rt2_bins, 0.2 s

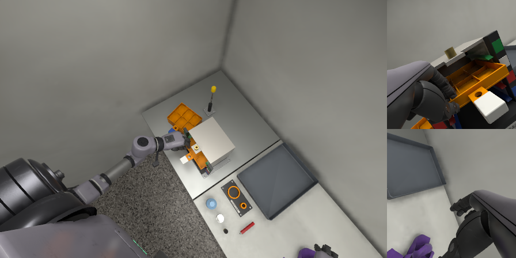R 300 -425 260, -4 -39 -92, 100 6 -7, 96, tips 15 -12 123, 26 105 124, 5 106 125, -16 106 122, -40 102 103. L 358 206 167, 31 -33 -89, -81 40 -43, 0, tips 15 -41 124, 21 -54 125, 5 -51 125, -12 -43 55, -28 -40 51. Base. Head 39 69. Camera 203 35 994, 28 23 -93, 63 -78 0

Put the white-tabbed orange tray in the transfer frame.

0 128 128 128 128 128 128 0 128 128 128 128 128 128 128 128 128 128 128 128 128 128 128 129 128 128 128 128 128 255 128 128 128 128 128 128 128 128 128 128 128 128 128 128 128 128 128 128 128 128
